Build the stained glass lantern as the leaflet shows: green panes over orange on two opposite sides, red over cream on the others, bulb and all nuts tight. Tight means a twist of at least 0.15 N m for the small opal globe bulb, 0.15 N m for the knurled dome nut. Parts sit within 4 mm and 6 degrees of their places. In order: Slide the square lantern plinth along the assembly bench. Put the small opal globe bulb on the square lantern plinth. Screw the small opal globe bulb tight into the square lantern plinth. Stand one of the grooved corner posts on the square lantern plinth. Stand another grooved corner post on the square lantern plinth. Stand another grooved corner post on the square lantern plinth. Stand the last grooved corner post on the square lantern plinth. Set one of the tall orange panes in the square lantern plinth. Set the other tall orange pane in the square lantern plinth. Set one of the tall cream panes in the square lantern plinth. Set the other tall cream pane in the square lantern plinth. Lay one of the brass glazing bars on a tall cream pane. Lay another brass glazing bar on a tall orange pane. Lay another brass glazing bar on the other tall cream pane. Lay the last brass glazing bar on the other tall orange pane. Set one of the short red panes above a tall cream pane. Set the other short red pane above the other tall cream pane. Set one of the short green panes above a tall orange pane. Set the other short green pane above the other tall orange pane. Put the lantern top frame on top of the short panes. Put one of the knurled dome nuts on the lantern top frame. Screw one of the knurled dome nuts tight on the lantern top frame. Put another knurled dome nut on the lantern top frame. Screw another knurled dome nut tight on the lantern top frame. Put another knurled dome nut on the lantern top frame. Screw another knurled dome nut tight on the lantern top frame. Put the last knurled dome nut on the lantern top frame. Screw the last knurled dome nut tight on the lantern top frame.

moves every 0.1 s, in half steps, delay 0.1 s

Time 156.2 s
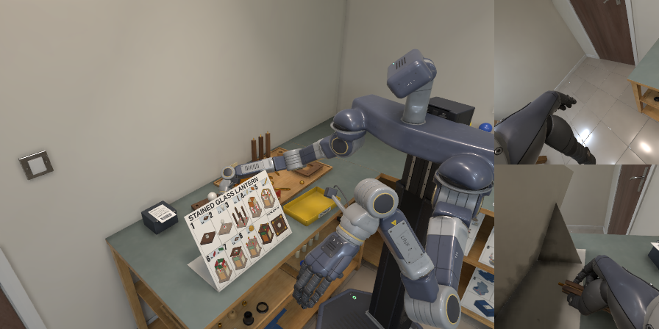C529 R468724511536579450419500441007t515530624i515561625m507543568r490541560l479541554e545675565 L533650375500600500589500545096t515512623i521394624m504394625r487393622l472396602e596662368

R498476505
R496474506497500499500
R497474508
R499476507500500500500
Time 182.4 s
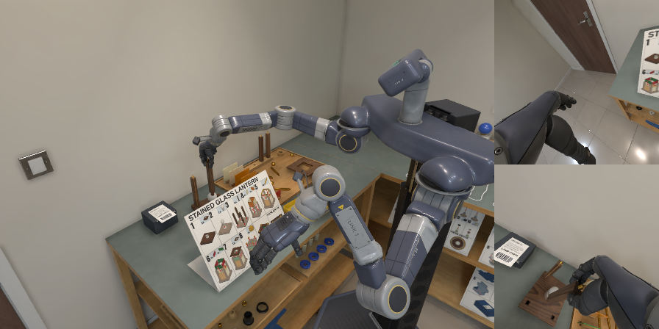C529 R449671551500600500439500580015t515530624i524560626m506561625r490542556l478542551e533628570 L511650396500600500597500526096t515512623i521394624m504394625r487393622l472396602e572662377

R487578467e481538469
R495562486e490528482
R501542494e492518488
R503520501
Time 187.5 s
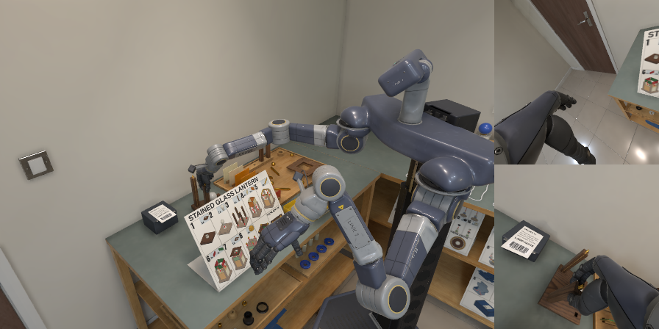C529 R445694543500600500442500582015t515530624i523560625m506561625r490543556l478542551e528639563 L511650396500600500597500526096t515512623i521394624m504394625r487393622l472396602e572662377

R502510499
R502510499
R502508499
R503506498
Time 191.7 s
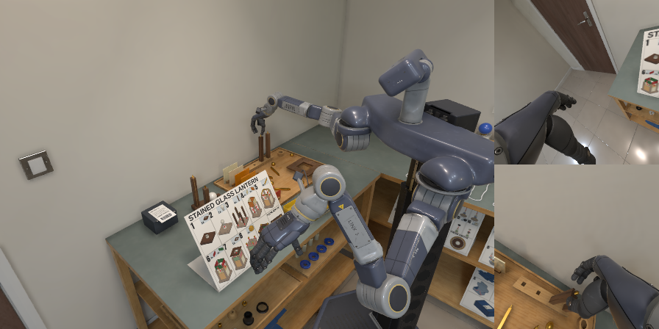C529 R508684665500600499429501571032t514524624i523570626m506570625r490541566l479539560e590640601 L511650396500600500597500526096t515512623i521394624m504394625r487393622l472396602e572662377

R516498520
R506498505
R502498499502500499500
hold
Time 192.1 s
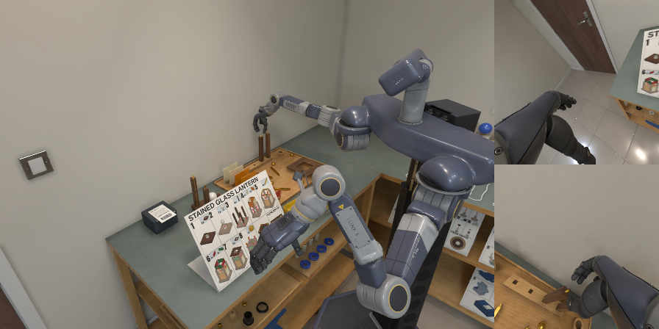C529 R510684670500600500429500570032t515524624i523570626m506570625r490541566l479539560e588640601 L511650396500600500597500526096t515512623i521394624m504394625r487393622l472396602e572662377

hold
hold
hold
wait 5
R502514496
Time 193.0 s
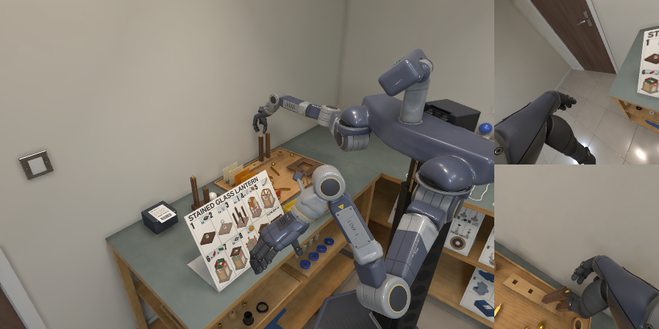C529 R510684670500600500429500570032t515524624i523570626m506570625r490541566l479539560e588640601 L511650396500600500597500526096t515512623i521394624m504394625r487393622l472396602e572662377

R502530496
R503542498498500501500
R503546498t500504500i500495500m500496500
R502538499t500511500i500489500m500488500
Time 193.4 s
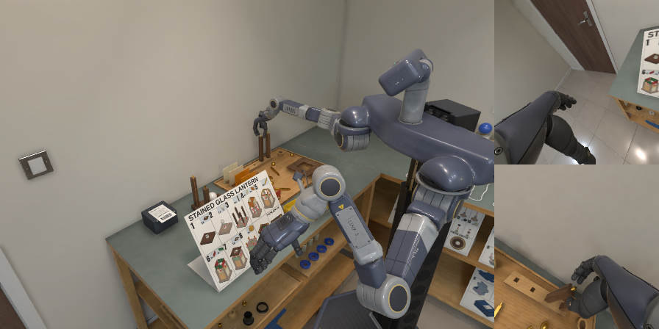C529 R510690669500600500429500570032t515524624i523570626m506570625r490541566l479539560e588643601 L511650396500600500597500526096t515512623i521394624m504394625r487393622l472396602e572662377

R502524499t501504499i500498499m500498499l500500499
R503512498t500501500i500497500m500498500
Rt501500500i500498500m500498500
Rt501507499i500494499m500494499r500500499
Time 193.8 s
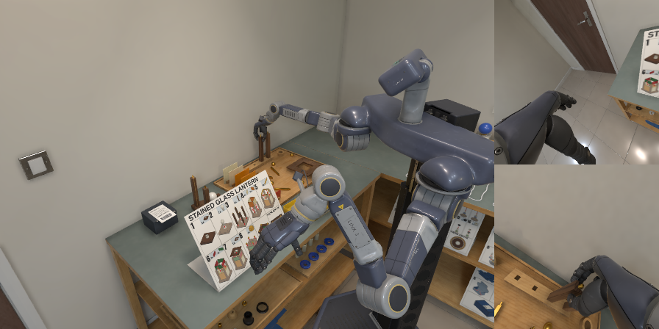C529 R510697669500600499429500570021t515529624i524564625m506565625r490541566l479539559e588647600 L511650396500600500597500526096t515512623i521394624m504394625r487393622l472396602e572662377

Rt501512497i499492498m500492498r500500497l501500497
Rt501514496m500493497
Ri499493498r500500497
Ri499493498r500500497l501500497
hold
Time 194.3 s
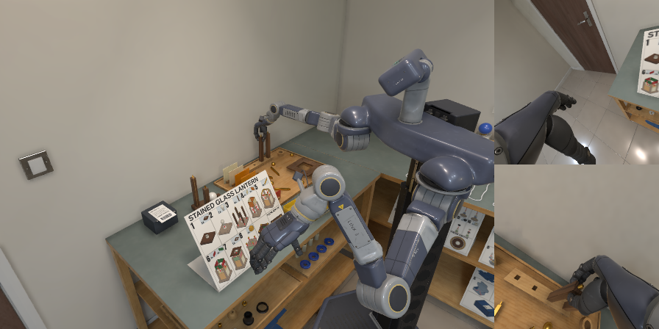C529 R510697669500600499429500570015t515531624i524561625m507561625r490540563l479539556e588647600 L511650396500600500597500526096t515512623i521394624m504394625r487393622l472396602e572662377

Rr500500497
Rr500501497l500500498
R502494499
R502478499
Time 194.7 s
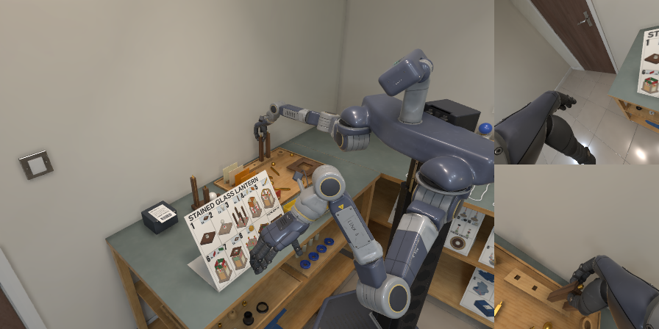C529 R510697669500600499429500570015t515531624i524561625m507561625r490540559l479539554e588647600 L511650396500600500597500526096t515512623i521394624m504394625r487393622l472396602e572662377

R501458497m499494498r500501498l500501499e502474503
R501446494
R499444488500496500500
R491446470500488500500r499501499l500501499
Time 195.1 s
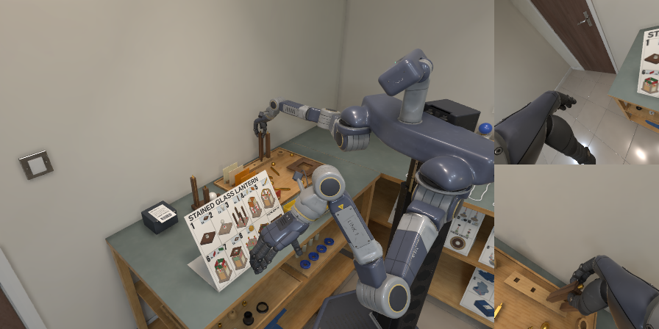C529 R510689669500600500429500570015t515531624i524561625m506561625r490542557l479540552e589642601 L511650396500600500597500526096t515512623i521394624m504394625r487393622l472396602e572662377

R481448445500480500500
R471452420500472500500
R463454401500464500500e517488500
R459460392500460500500e510490500
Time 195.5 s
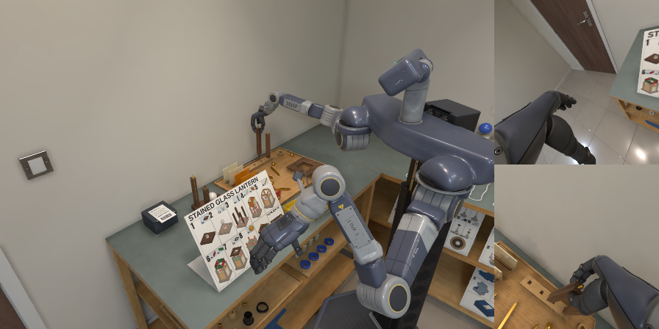C529 R506678658500600500419500559015t515531624i524561625m506561625r490542556l478541551e592639601 L511650396500600500597500526096t515512623i521394624m504394625r487393622l472396602e572662377

R459466388498458501500e500498500
R457474386498458501500e488502501
R455478385498458501500e483502500
R455484385500456500500e476498500
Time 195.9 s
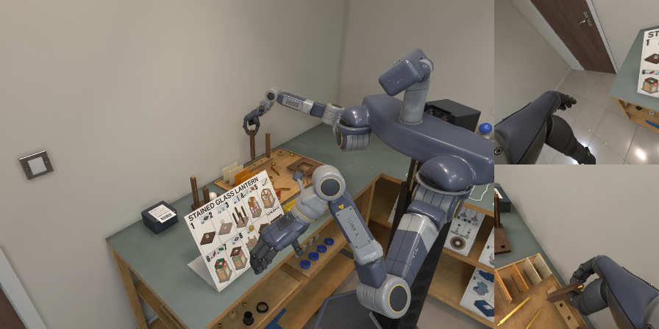C529 R496671633500600500405500532015t515531624i524561625m506561625r490542556l478541551e593638601 L511650396500600500597500526096t515512623i521394624m504394625r487393622l472396602e572662377

R456486384500456500500
R456490384498458501500
R456494384497458499500
R456500384500458500500e449504494
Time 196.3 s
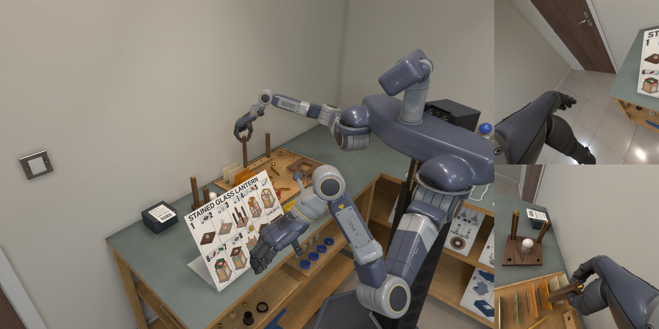C529 R488669611500600501400500503015t515531624i524561625m506561625r490542556l478541551e587639601 L511650396500600500597500526096t515512623i521394624m504394625r487393622l472396602e572662377

R456506384500458500500e445500492
R457514386500458500500e440506488
R459522388498458501500e437514483
R462536395498460501500
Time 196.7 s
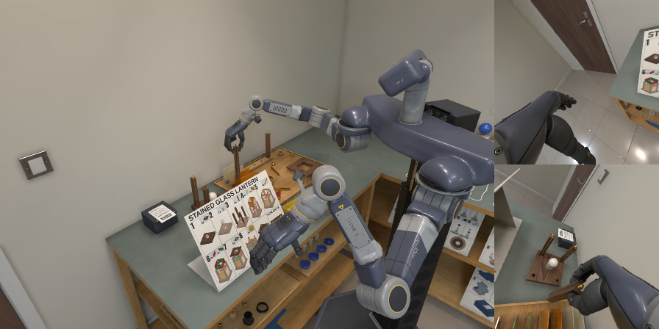C529 R477670582500600501406500467015t515531624i524561625m506561625r490542556l478541551e575640599 L511650396500600500597500526096t515512623i521394624m504394625r487393622l472396602e572662377

R465550407500466500500
R475560429500476500500
R485562454498484501500
R494552477498492501500
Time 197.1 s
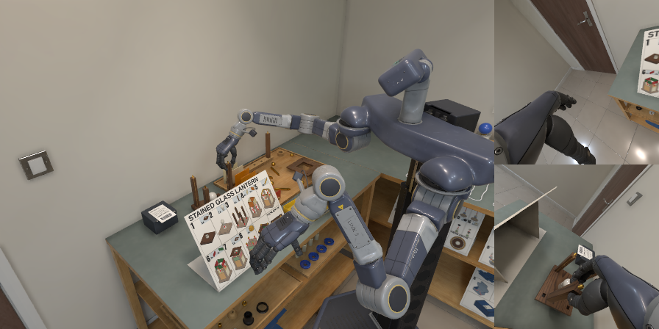C529 R469681562500600500417501444015t515531624i524561625m506561625r490542556l478541551e563646594 L511650396500600500597500526096t515512623i521394624m504394625r487393622l472396602e572662377

R500538493e497514495
R503520498501498502500e499504498
hold
hold
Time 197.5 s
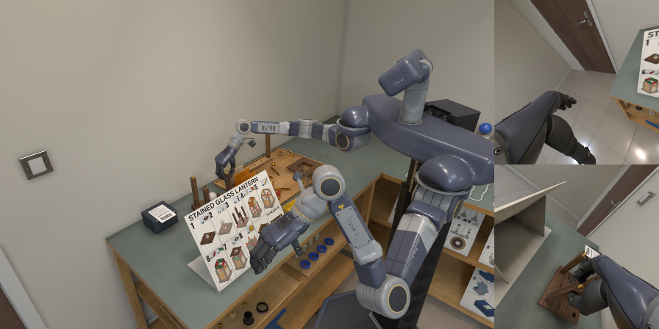C529 R468690559500600500420500441015t515531624i524561625m506561625r490542556l478541551e562651592 L511650396500600500597500526096t515512623i521394624m504394625r487393622l472396602e572662377

hold
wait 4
R502502499
R502506499
R503506498
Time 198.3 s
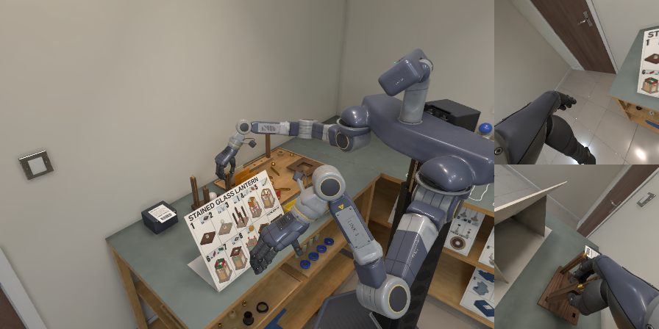C529 R468690559500600500420500440015t515531624i524561625m506561625r490542556l478541551e563651592 L511650396500600500597500526096t515512623i521394624m504394625r487393622l472396602e572662377

R503506498
R502506499
R502506499
R503506498
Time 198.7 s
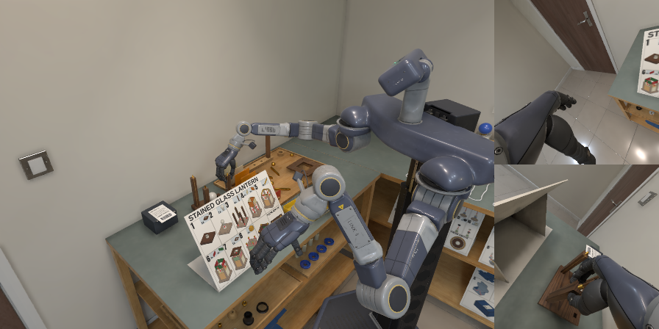C529 R468693559500600500420500440015t515531624i524561625m506561625r490542556l478541551e563652592 L511650396500600500597500526096t515512623i521394624m504394625r487393622l472396602e572662377

R504506499
R503506501
R502508499
R502508499
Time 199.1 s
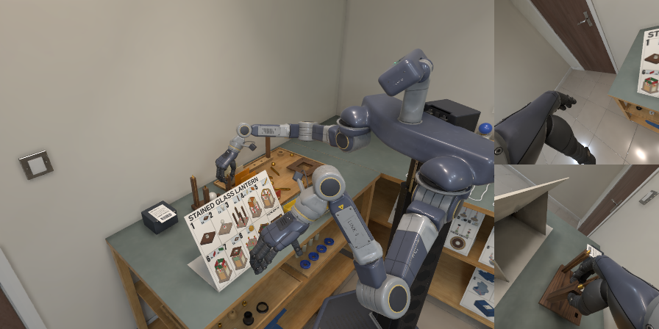C529 R468694559500600500420500440015t515531624i524561625m506561625r490542556l478541551e563653592 L511650396500600500597500526096t515512623i521394624m504394625r487393622l472396602e572662377

R502508499
R502508499
R503506498
hold
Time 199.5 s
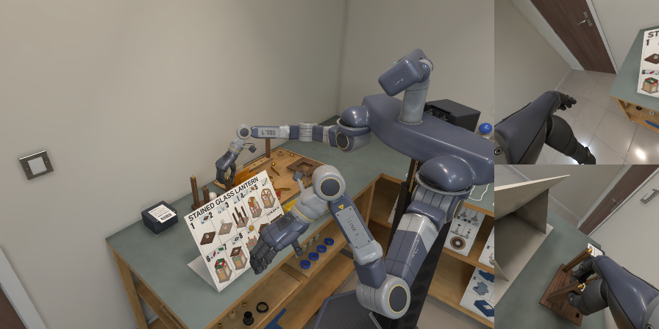C529 R468697559500600500420500440015t515531624i524561625m506561625r490542556l478541551e563654591 L511650396500600500597500526096t515512623i521394624m504394625r487393622l472396602e572662377

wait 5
Rt500507498i499496499m500497499
Rt500501500i500499500m500499500
Rt500498500i500502500m500502500
Rt500497500i500503500m500503500
Rt500497500i500504500m500504500
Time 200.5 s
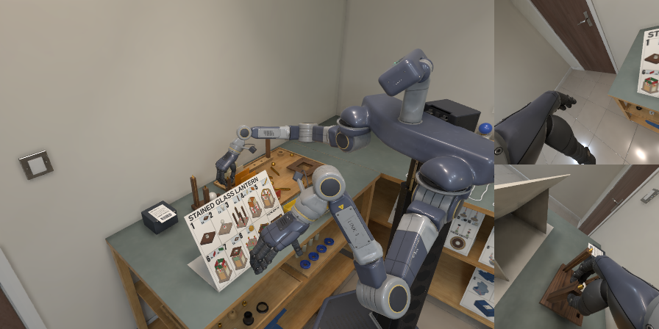C529 R468697559500600500420500440019t515529624i524562626m506563625r490542556l478541551e563655591 L511650396500600500597500526096t515512623i521394624m504394625r487393622l472396602e572662377

Rt500493500i500509500m500509500r500499502l500499502
Rt500492500i500510500m500510500r500499504l500499505
R502496499
Rr500499506
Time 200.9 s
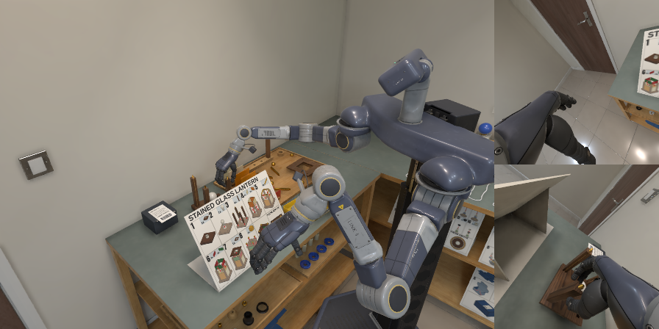C529 R468697559500600500420500440036t515522624i524572626m506572625r490541559l478540554e563655591 L511650396500600500597500526096t515512623i521394624m504394625r487393622l472396602e572662377

Rl501500502
Rr500499505
Rr500500502l500500502
Rr500500502l500500502
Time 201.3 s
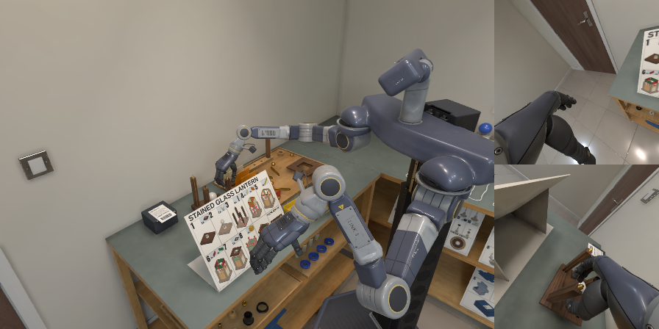C529 R468697559500600500420500440040t515520624i524574626m506574625r490540565l479540557e563655591 L511650396500600500597500526096t515512623i521394624m504394625r487393622l472396602e572662377

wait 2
Rl501500501
R504498499500508500500
R503498501500520500500
R502498499500534500500e510492508
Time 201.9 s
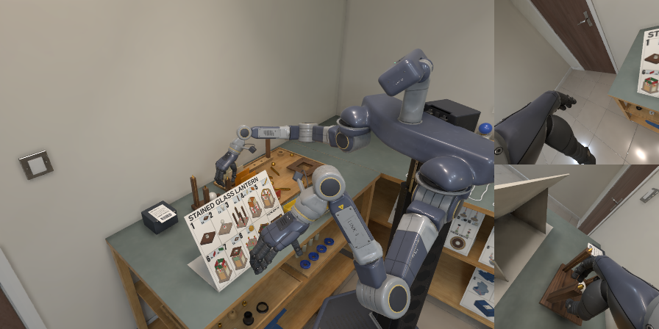C529 R468697559500600500419500441040t515519624i524574626m506574625r490540566l479539559e563655592 L511650396500600500597500526096t515512623i521394624m504394625r487393622l472396602e572662377

R502498499500548500500
R504498499500556500500
R503498498500560500500
R502498499500564500500e494486502
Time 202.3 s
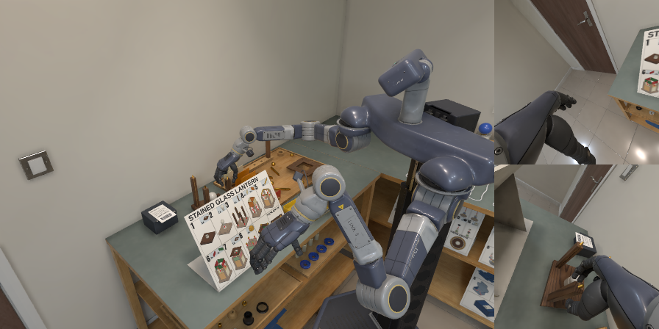C529 R468697559500600500406500467040t515519624i524574626m506574625r490540566l479540559e566653593 L511650396500600500597500526096t515512623i521394624m504394625r487393622l472396602e572662377

R502498499500564500500
R502498499500562500500
R502498499500562500500
R502498499500564500500t500501500i500498500m500499500e457496481
